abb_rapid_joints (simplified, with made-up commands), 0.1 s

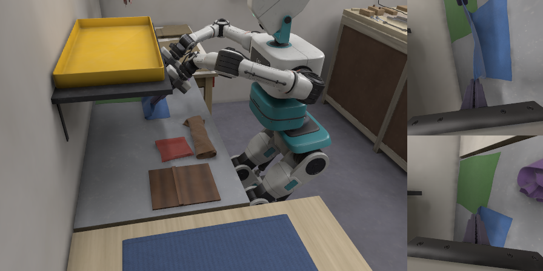R joints 94 73 -94 118 -123 54 -36, 577 -313 88, 74 9 -67, -67 2 -74, 2. L joints 110 -5 -110 86 62 -71 10, 581 -94 87, 74 -3 -68, -68 1 -74, 2. Torso joints 211. Base. Camera 657 1172 756, -19 -80 -56, -97 22 1
T_ROB_R: MoveAbsJ [94.1,73.1,-93.5,117.6,-122.6,53.7,-35.6], v10, fine, tool0;
T_ROB_R: g_MoveTo 2.3;
T_ROB_L: MoveAbsJ [110.0,-5.1,-110.2,86.1,62.3,-71.2,10.0], v10, fine, tool0;
T_ROB_L: g_MoveTo 1.9;
Set_torso [210.9];
Set_base [0.0,0.0,0.0];

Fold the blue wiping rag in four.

T_ROB_R: MoveAbsJ [93.4,74.6,-93.8,119.3,-121.8,54.5,-35.9], v150, fine, tool0;
T_ROB_R: g_MoveTo 5.5;
T_ROB_L: MoveAbsJ [109.2,-4.4,-109.7,88.5,62.8,-71.5,11.0], v150, fine, tool0;
T_ROB_L: g_MoveTo 0.0;
